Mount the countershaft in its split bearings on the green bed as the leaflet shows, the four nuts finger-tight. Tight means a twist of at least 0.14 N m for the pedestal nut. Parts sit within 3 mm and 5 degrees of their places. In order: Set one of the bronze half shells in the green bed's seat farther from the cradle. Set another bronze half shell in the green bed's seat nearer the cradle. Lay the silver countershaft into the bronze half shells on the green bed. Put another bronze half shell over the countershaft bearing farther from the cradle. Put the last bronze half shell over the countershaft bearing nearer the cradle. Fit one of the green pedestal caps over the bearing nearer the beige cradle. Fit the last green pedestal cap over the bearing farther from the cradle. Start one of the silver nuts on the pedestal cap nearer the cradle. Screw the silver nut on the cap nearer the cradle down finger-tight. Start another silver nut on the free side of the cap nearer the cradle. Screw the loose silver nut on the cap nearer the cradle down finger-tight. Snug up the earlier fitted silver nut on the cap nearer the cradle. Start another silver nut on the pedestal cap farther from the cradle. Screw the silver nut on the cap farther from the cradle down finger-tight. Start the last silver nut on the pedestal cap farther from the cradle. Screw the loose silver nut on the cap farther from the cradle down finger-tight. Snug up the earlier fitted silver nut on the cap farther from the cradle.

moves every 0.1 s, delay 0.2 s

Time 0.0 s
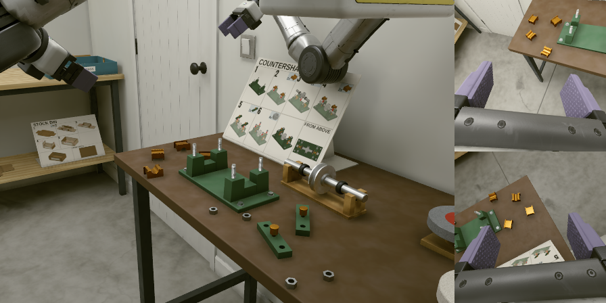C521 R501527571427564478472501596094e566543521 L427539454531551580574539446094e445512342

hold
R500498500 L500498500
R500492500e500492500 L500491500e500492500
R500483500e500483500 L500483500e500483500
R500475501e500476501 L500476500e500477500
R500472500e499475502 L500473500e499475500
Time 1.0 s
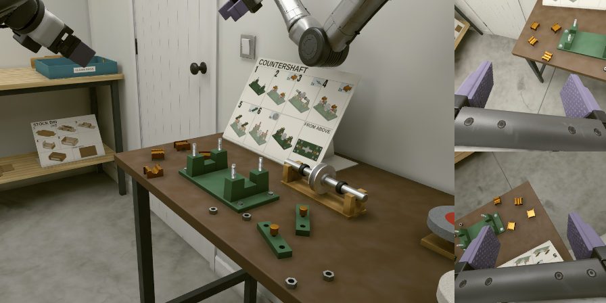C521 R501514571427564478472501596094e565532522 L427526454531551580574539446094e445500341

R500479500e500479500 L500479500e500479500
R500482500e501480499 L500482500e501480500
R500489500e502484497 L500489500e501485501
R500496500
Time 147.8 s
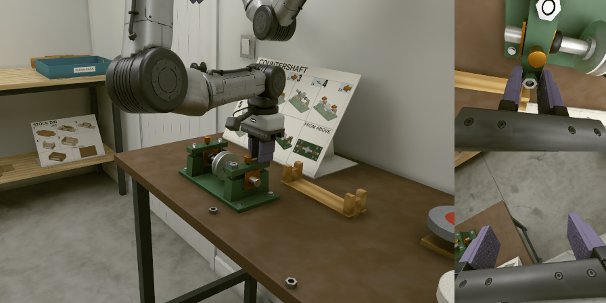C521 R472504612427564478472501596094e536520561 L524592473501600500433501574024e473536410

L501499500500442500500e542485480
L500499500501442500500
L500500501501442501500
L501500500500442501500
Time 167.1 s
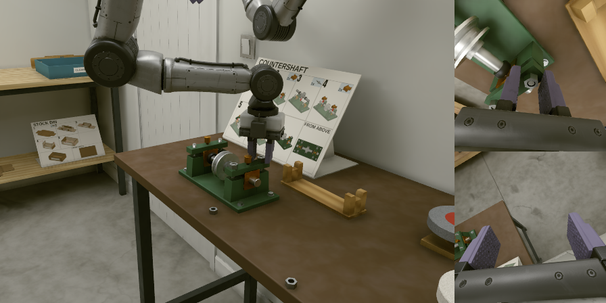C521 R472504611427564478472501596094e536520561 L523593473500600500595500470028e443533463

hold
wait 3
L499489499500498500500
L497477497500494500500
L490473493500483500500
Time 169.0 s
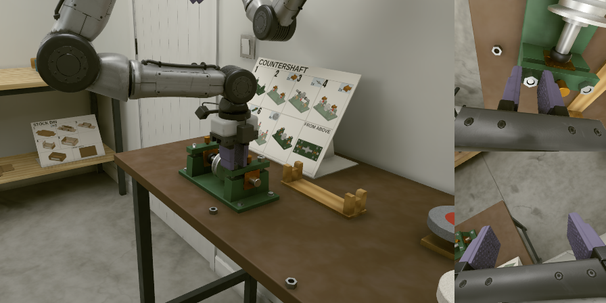C521 R472504611427564478472501596094e536520561 L507593461500600500579500561025e433531432

hold
hold
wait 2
L500500499500518501500
L500500499500537501500
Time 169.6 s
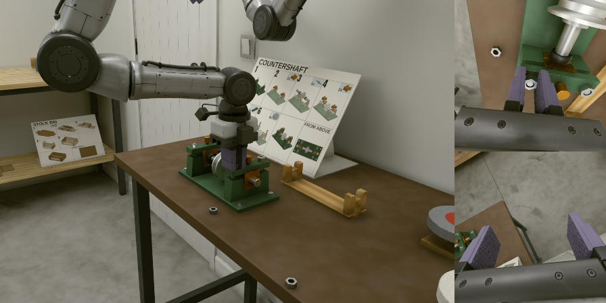C521 R472504612427564478472501596094e536520561 L507593461500600500579500561016e433531432

L500500499500546500500
L500500499499547500500
L499500499499547500500
L499500499500544500500
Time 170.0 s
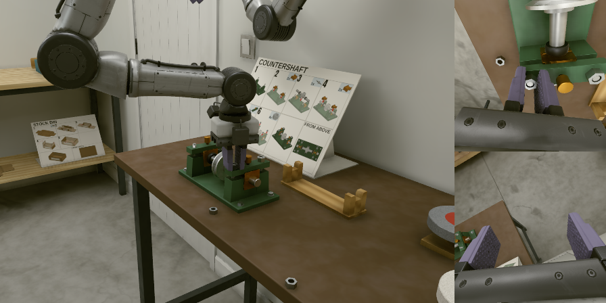C521 R472504612427564478472501596094e536520561 L507593461500600500597500524016e430530440

L499500499500529500500
hold
hold
hold
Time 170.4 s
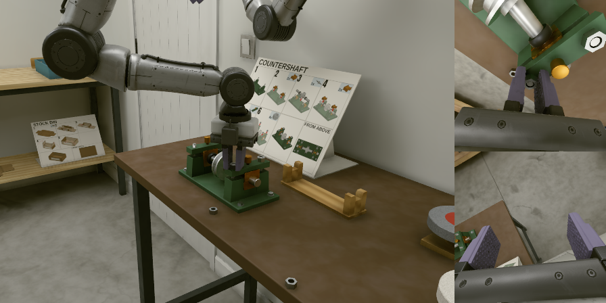C521 R472504612427564478472501596094e536520561 L508593461500600500595500469016e428528454

L499500500500522500500e499498508
L499500500500540500500e499498511
L499500500500533500500
hold
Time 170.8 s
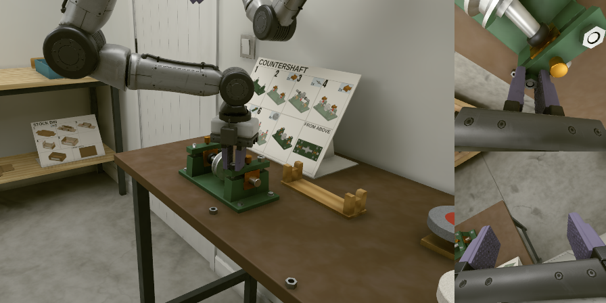C521 R472504611427564478472501596094e536520561 L507593461500600500591500458017e428528455

L499500501500503500500
hold
hold
L500500501500500500510
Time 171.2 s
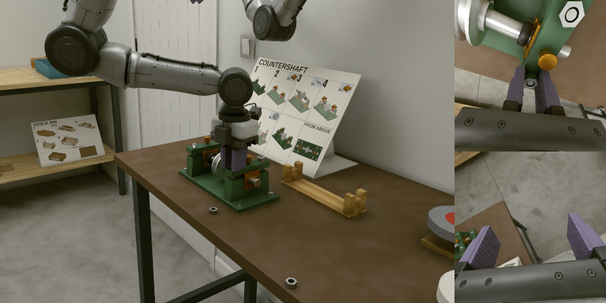C521 R472504611427564478472501596094e536520561 L507593461500600500575500434018e428527458

L500500501500500500507
hold
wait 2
L500500500
hold
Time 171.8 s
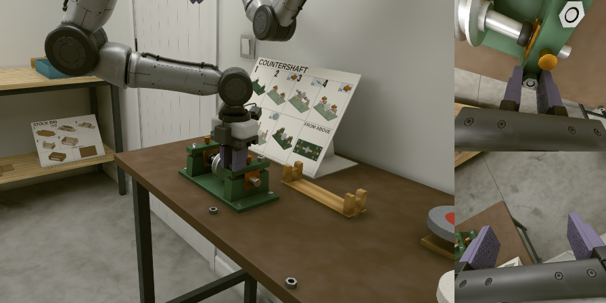C521 R472504611427564478472501596094e536520561 L507593461500600500575500434027e428527458

hold
L501490496500497500506e499501492
L503482491500492500500
L507483477500482500500
L510490466500472501500
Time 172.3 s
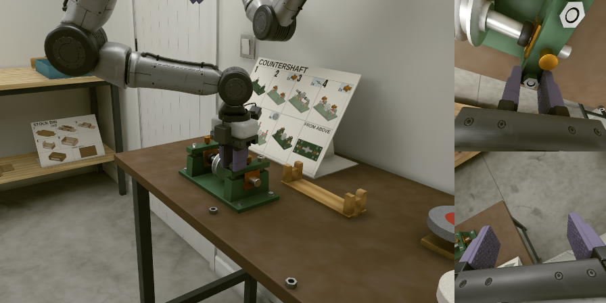C521 R472504612427564478472501596094e536520561 L507592461500600500576500435025e428527457

L513498457500465500500
L514504454500463500500
L514508454500462500500
L514510454500462500500
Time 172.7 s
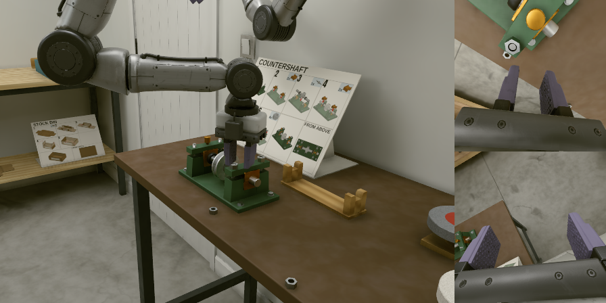C521 R472504611427564478472501596094e536520561 L511587449500600500594500466031e431531441

L514512454500462500500
L514513454500462500500
L514514454500462500500
L514515454500462500500
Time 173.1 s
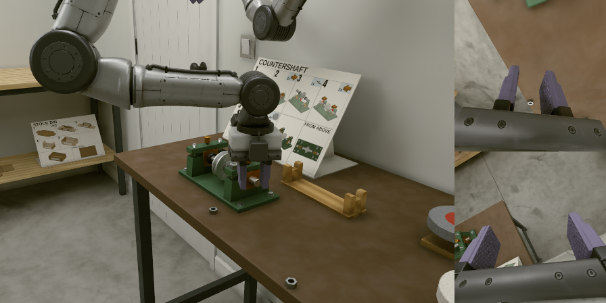C521 R472504611427564478472501596094e536520561 L517591430500600500598500519031e438531418

L514515454500462500500
L514516454500461500500
L513516455500462500500
L513516456500463500500e523490474
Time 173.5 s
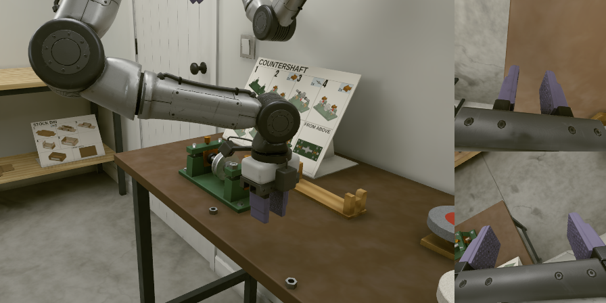C521 R472504611427564478472501596094e536520561 L524597411500600499574500568031e446527400

L512514461500467500500
L510512469500473500500
L506507482500485500500
L502502494
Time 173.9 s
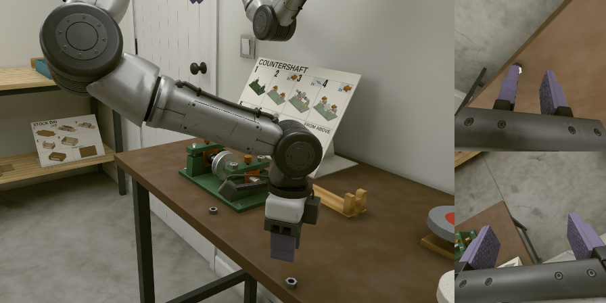C521 R472504611427564478472501596094e536520561 L529604393500600500530500595031e456522388

L500500500500499500500
hold
hold
L501511500500499500500
